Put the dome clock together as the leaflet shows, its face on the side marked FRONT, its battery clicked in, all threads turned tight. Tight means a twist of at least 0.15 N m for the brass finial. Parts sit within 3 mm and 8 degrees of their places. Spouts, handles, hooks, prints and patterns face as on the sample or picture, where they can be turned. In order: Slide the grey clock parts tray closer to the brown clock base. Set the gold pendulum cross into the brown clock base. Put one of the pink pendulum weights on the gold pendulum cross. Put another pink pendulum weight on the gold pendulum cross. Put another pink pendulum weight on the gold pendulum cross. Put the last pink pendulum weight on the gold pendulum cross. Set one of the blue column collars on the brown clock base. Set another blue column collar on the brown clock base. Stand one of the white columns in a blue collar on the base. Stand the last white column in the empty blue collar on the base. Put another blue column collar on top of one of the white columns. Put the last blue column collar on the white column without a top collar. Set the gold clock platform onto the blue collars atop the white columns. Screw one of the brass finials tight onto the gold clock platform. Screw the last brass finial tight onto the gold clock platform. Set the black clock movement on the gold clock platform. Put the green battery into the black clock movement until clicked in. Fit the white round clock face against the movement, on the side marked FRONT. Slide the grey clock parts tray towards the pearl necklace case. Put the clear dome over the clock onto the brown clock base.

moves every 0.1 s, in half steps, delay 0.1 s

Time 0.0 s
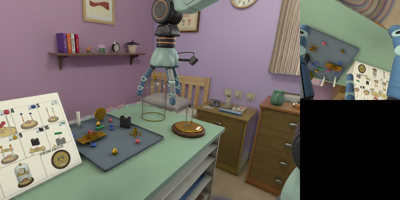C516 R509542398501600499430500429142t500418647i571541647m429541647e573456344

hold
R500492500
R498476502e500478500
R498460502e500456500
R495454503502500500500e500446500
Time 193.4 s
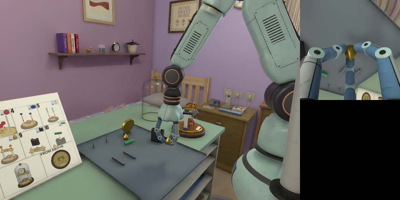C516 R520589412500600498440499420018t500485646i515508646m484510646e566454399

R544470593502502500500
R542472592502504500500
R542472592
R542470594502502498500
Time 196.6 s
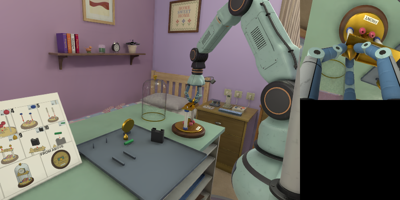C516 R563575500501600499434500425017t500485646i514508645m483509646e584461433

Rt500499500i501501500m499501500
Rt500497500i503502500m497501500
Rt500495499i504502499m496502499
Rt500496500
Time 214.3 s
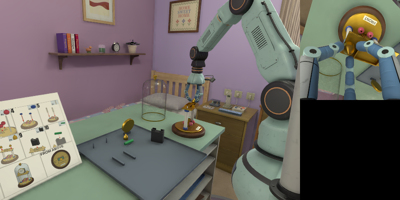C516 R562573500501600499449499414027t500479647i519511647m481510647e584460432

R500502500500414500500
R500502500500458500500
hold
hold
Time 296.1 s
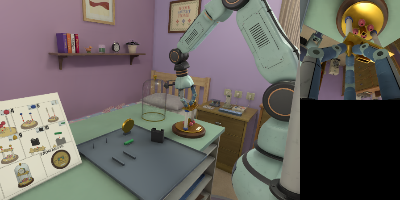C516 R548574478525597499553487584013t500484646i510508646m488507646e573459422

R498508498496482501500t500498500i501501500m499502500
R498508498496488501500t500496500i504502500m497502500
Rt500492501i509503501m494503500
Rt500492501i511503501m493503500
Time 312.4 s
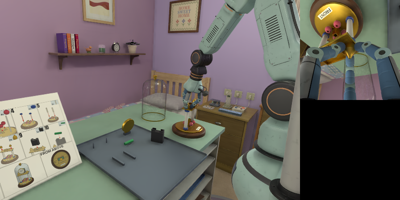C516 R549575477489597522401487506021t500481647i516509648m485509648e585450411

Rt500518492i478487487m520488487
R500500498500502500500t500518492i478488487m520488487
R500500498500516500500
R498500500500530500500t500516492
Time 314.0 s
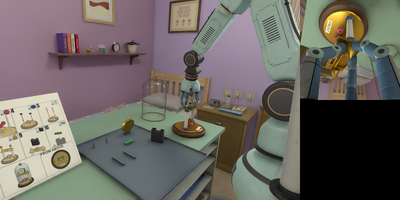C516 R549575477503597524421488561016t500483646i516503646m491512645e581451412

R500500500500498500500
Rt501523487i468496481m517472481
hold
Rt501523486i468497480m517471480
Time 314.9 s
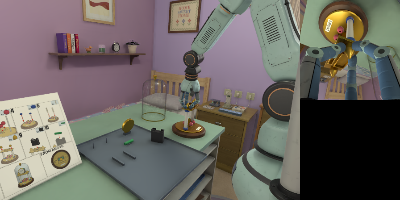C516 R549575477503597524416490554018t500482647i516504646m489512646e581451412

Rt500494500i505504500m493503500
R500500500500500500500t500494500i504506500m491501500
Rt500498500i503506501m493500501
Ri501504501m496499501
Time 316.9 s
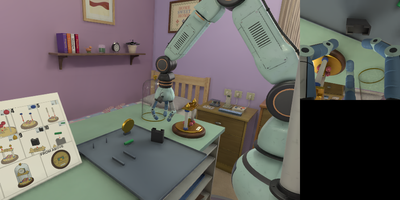C516 R513587454501600504434498575050t500467647i529516646m472516647e561461416

R474542487493510503500
R491530494496506501500
R498514500498502502500
R500502500
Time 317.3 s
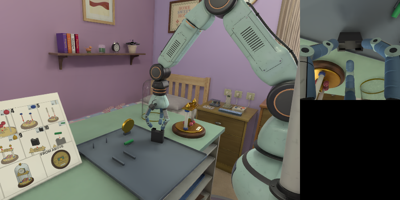C516 R510593452501600500438500579050t500467647i529516646m472516647e557465418

hold
hold
R500510500
R498522500498498500500
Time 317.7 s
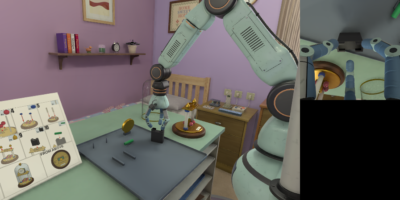C516 R510594452500600500438500579050t500467647i529516646m472516647e556465418

R498532500
R498536500500498500500
R500532500
R500526500
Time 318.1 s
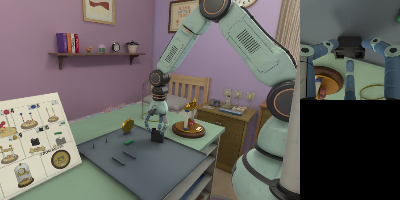C516 R509601452501600499437501578050t500467647i529516646m472516647e553469421

R500514500
hold
R500500500
Rt500512500i490495500m510494500
hold
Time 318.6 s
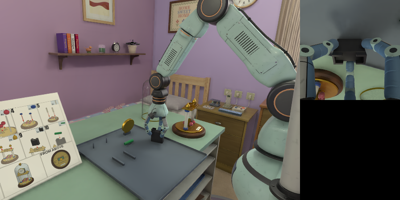C516 R509603452500600500437501578049t500467647i529516646m472516647e552470422

Rt500512500i490494500m511494500
Rt500503500i491495500m501499500
Rt500504498i496498498m507496497
Rt500508496i491497495m513492493
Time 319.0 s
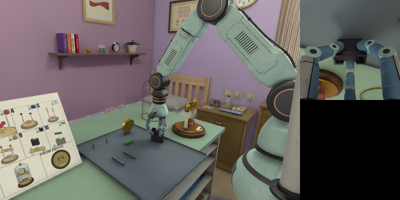C516 R510603452500600500437501578031t500478647i520511647m478513648e552470421

Rt500511494i489496493m518489490
Rt500510495m517489491
Rt500510496i488498496m518488491
Rm516488492
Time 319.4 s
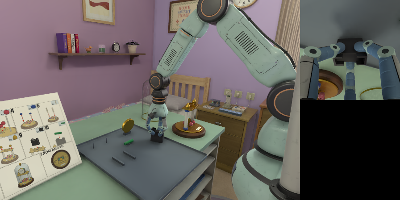C516 R509603452500600500437501578026t500481645i517507644m479513647e552470422

Ri489500497
Ri489501497m516487492
hold
R500490500
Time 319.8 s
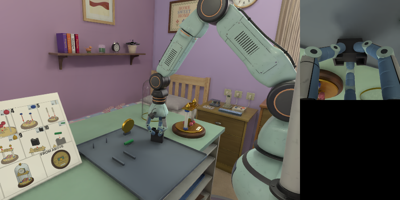C516 R509603452500600500437501578025t500482645i516507645m479513647e552470422

R500474500500498500500i490502496m517487491
R502452500500492502500
R504428501501480504500
R507410504503470507500t500509496i490495495m519490491
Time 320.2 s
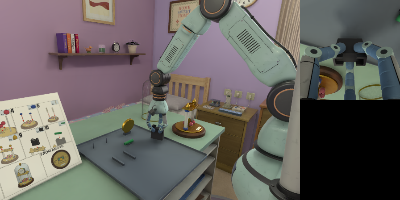C516 R510595452499600500434500575025t500482645i515508644m478512647e558464418

R513402507503466507500
R518398512503464507500
R525400517503464505500i491499496m517488491
R537406526505464505500
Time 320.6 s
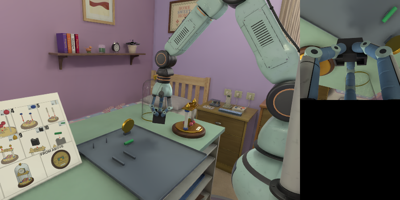C516 R512576454494600501418495558022t500483645i515504643m479514647e568456412

R550416537505464505500i491502497m516486492
R560428545505464505500
R567438551507464506500
R571444553507464506500
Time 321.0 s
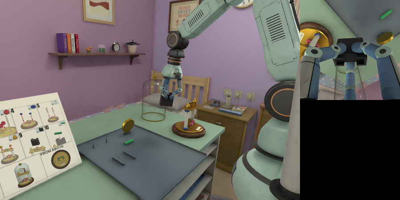C516 R522557461489599502406489533022t500483645i514504643m478514647e581450406

R573446554507464506500i491503497m517486491
R574446556507464504500
R574446556509464504500
R570452555509466504500
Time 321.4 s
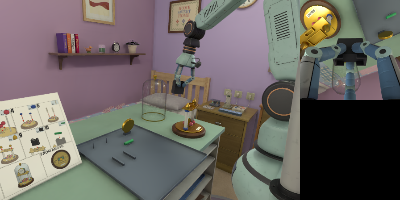C516 R538545473483598503402483506022t500483645i514505643m478513647e590447402

R569464551509468504500i491504497m517485491
R560494545507470504500
R549528539507472504500
R535560528510472502500i493498497m519490491
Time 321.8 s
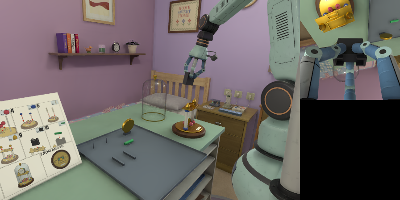C516 R553538484478597504404479481022t500483645i513505643m477513648e593447403

R521578517510472502500
R509574508510476502500
R504556503508482502500
R502534500504488501500i491501496m516487492
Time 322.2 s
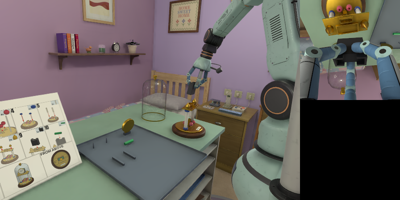C516 R558555488474596506411478459022t500484644i514504643m479514647e592449412

hold
hold
hold
hold
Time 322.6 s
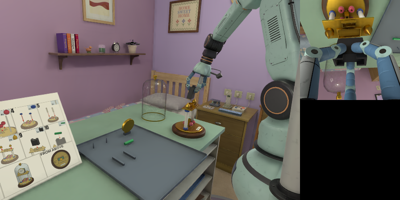C516 R558557488473596506413479456021t500484644i514504643m479514647e592450413

R498510498502504502500i491502497m516486492
R499520496504506503500
R501526494504506503500
R501530494504506503500
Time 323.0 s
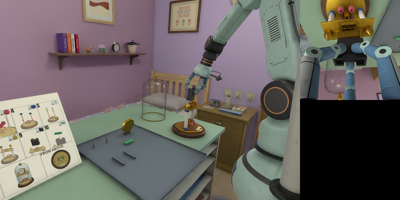C516 R558560488472596508412478458021t500484644i514504643m478513647e592450413

R500528498
R500520500
R504510501
R508504502500500498500
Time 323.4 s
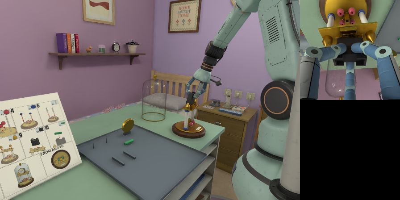C516 R558565488472595510411478459021t500484644i513504643m478513647e592450415

R502502500499500487500i491503497m516486491
R492502500499500475500
R485502501498500471500
R485502503495502474500
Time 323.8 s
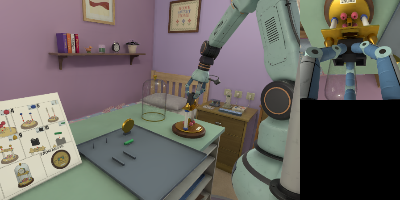C516 R558566488483598509410488459021t500484644i513504643m478513647e590451415

R489504502495502483500
R494506499
hold
hold
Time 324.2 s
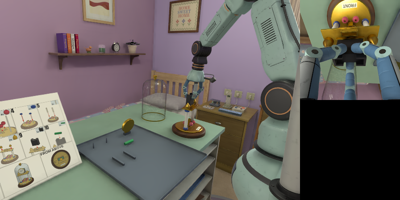C516 R556567488493600507408497460021t500484644i513504643m478513647e586452418

Ri491504497m516485491
hold
R500500500t500504498i493503498m513489494
Rt500502499i498501499m504496498
Rt500499500i501501500m499501500
Rt500497500i503502500m498502500
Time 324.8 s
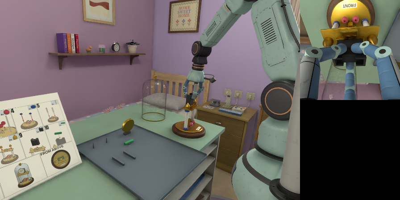C516 R556567488493600507408497460022t500484644i513504643m476514648e586452418

Rt500495500i505503500m496502499
Rt500487501i512509502m494503499
Rt500488502i511509503m496502499
Ri508507503m499500500
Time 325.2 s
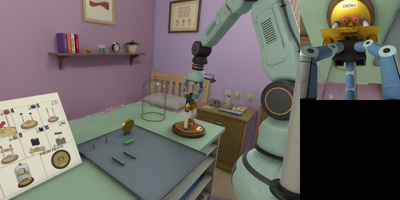C516 R556567488493600507408497460037t500475645i521509644m472516647e586452418

Ri504504502m502499500
hold
hold
R502484498i501501501
R502464498500502500500t500503501i497499501m504498500
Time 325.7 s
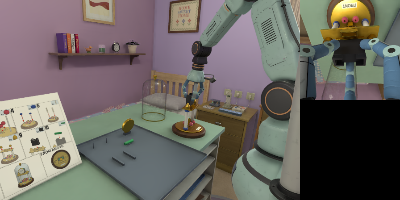C516 R556567488493600507408497460045t500470646i526514646m473516647e586452418

R500440498500514502500t500503499i496498499m505497498
R498422498498526502500t500503500i497499500m503498500
R497408495496532501500t500504499i494497498m505497498
R495402495496534501500t500499501i500500501m499500501
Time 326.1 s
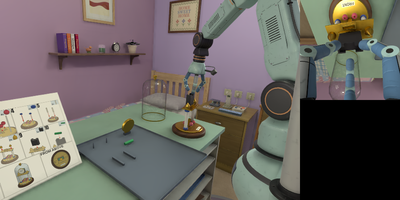C516 R556555488493599507405496470038t500473646i524513646m477514646e589450412

R491398494496536501500t500504499i494497498m505497498
R486398491496536501500t500499501i502501501m498501501
R476400487496536501500
R465408481496536501500
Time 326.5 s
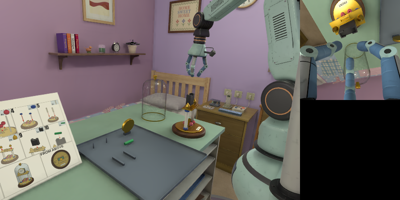C516 R554533486494600506400494496032t500475646i520512645m479512645e591447404

R452430474496534501500t500499500
R441458469498530502500
R428494463498532502500
R421524459495534503500
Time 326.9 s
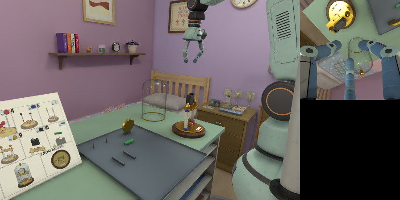C516 R544517481495600506403494522038t500473647i523513647m477514646e591447401

R419542459495534503500
R421548459496534501500
R421548457498536502500
R421548457497536504500
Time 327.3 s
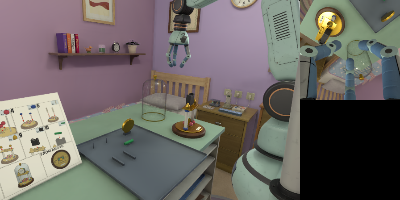C516 R524526470497600504413495549038t500473647i523513647m477514646e583448403

R421550457495536503500
R419550457496538501500
R421548459498536502500
R421550459498536502500
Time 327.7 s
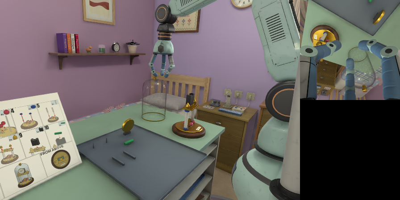C516 R509535462497600503428496569038t500473647i523513647m477514646e576451406

R423556458498536502500
R427560460497536504500
R435568466497536504500
R444580472498536502500
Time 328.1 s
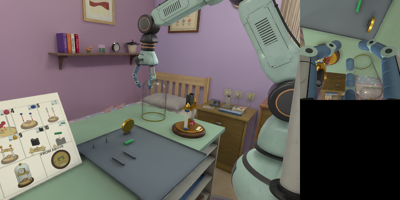C516 R492547453498600503450496586038t500473647i523513647m477514646e564456408

R455588479498536502500
R463592482498536502500
R472596486498536502500
R478600489498536502500
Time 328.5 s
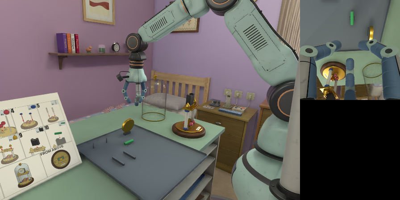C516 R482566448499600502475498597038t500473647i523513647m477514646e553464411

R483600492498536500500
R487600495498536500500
R493594496500532502500
R496586497500530502500
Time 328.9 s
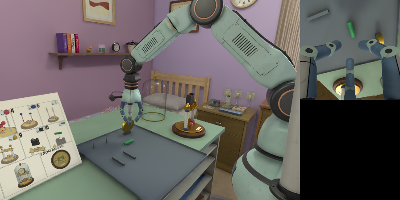C516 R478588446500600501503499600038t500473647i523513647m477514646e542475415

R498564500500524500500
R498544500500516500500
R500522500
R500506500
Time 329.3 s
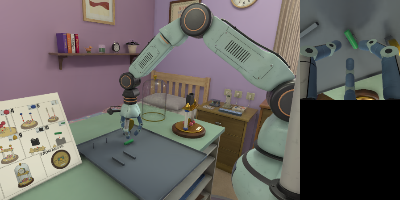C516 R477603445500600501521499598038t500473647i523513647m477514646e537482417

hold
hold
R500516500498500500500
R498532500
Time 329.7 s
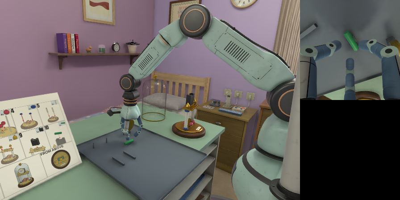C516 R477606445500600500521500598038t500473647i523513647m477514646e536484418

R498538500
R500534498
R500520500
hold
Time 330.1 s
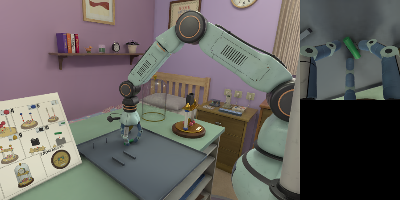C516 R477612445500600500522500598038t500473647i523513647m477514646e534487419

hold
Rt500506500i495497500m505497500
Rt500512500i489494500m510494500
Rt500512500m510494500
Rt500511500i490494500m510494500
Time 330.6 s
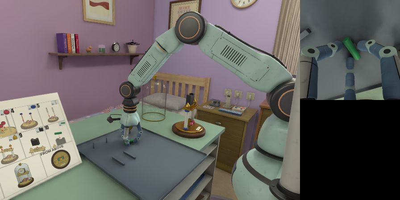C516 R477612445500600500522500598029t500478647i519511647m480511647e533488419

Rt500503499i495497498m505497498
R502502498498500498500t500505497i491495495m507496496
Rt500507495i488493492m509496494
hold
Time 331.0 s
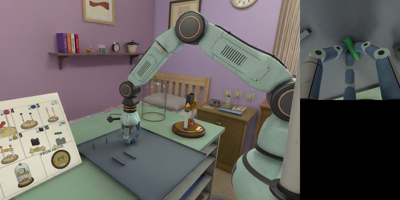C516 R477612445500600500522500598014t500486646i515509648m488506646e533488419

Rt500506497i487492493m508497496
Rm507498497
Rt500504499
hold
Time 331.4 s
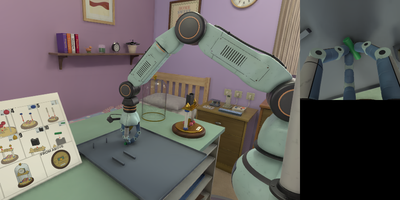C516 R477612445500600499521500598008t500490644i515509647m492502643e533488419

R500496500
R500490500
R500484500
R500484500t500503499i489493495m504501499
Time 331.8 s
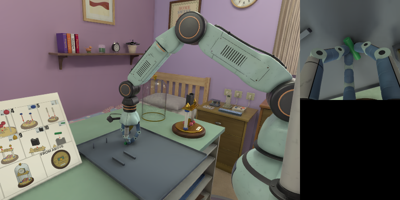C516 R477611445501600499521501598008t500490644i514509647m491502643e534487419

Rt500501499i491494496m503502499
R500498500
hold
hold
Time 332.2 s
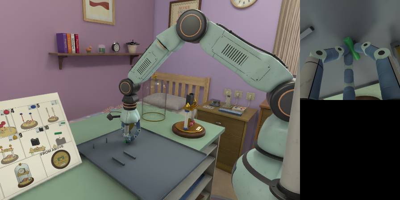C516 R477609445501600499522501598008t500490644i514509647m491502644e534486419

R509498504
R517498508
R520498510
R520500512
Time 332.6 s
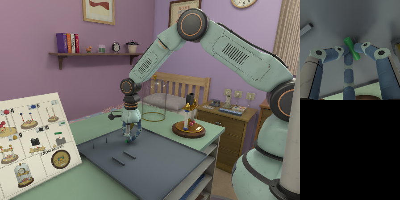C516 R479609446501600499522501598008t500489644i514509647m491502644e535485419

R520500510
R520498510
R520498510
R522498511
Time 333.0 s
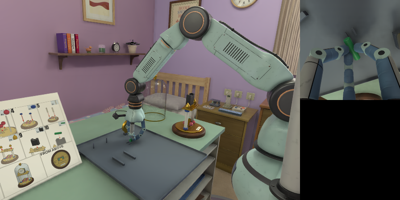C516 R483609448501600499522501598008t500489644i514509647m491502644e537483420

R520498512
R518498510
R511500504
hold
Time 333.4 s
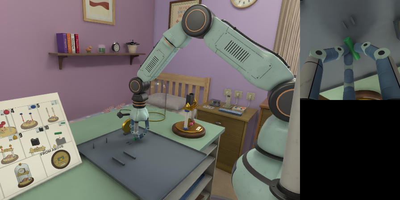C516 R488608451501600499522501598008t500489644i514509647m491502644e540482422

hold
R502482502
R507462506500498502500
R522442511497496504500
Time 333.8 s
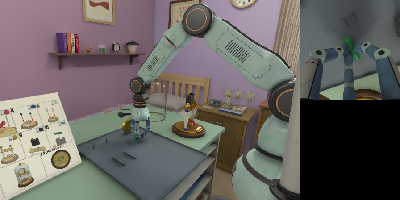C516 R488607451501600499522501598008t500489644i514509647m491502644e541481421

R539430520495494503500
R555426530495494503500
R566428538495494503500
R575430542493492503500t500503499i489493494m505501498
